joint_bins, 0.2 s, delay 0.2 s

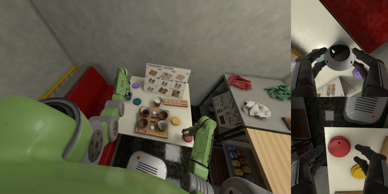R joints 8 -30 51 77 139 120 30, 394 -240 64, 0 0 -100, -19 98 0, 79, tips 18 -48 147, 18 48 146, -18 48 147, -18 -48 147. L joints 20 30 14 51 141 117 -6, 586 380 102, 0 0 -100, 60 80 0, 62, tips 19 39 146, 18 -39 146, -18 -40 146, -18 40 146. Torso joints 768. Base. Camera 103 25 854, 54 19 -82, 33 -95 0

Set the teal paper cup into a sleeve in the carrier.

128 128 128 128 128 128 128 161 128 128 128 128 128 128 128 128 128 128 128 128 115 117 137 138 119 143 132 95 128 128 128 128 128 128 128 128 128 128 128 128 128 128 128 128
